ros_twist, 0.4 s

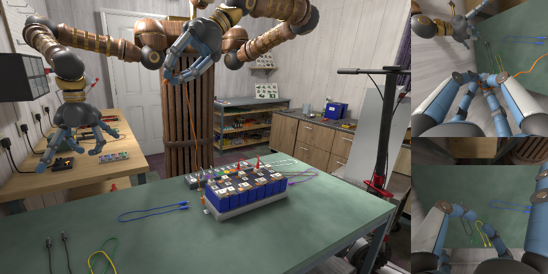R 515 -530 249, 0 0 -100, 62 79 0, 24, tips 0 -22 163, 146 0 158, 0 22 163, -145 0 158. L 657 -254 506, -3 -71 -71, -69 53 -50, 7, tips 0 13 179, 13 0 179, 0 -14 179, -13 0 179. Base. Camera 1236 -364 529, -89 32 -33, 34 94 1

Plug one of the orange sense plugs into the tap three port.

right_twist: {linear: {x: 0.000, y: 0.000, z: 0.000}, angular: {x: 0.00, y: 0.00, z: 0.00}}
right_gripper: {position: 0.025}
right_thumb: {thumb_x: 0.000, thumb_y: 0.000, thumb_z: 0.000}
right_index: {index_x: 0.000, index_y: 0.000, index_z: 0.000}
right_middle: {middle_x: 0.000, middle_y: 0.000, middle_z: 0.000}
right_ring: {ring_x: 0.000, ring_y: 0.000, ring_z: 0.000}
left_twist: {linear: {x: 0.026, y: -0.053, z: 0.001}, angular: {x: 0.00, y: 0.00, z: 0.00}}
left_gripper: {position: 0.000}
left_thumb: {thumb_x: 0.000, thumb_y: 0.000, thumb_z: 0.000}
left_index: {index_x: 0.000, index_y: 0.000, index_z: 0.000}
left_middle: {middle_x: 0.000, middle_y: 0.000, middle_z: 0.000}
left_ring: {ring_x: 0.000, ring_y: 0.000, ring_z: 0.000}
cmd_vel: {linear: {x: 0.000, y: 0.000}, angular: {z: 0.000}}
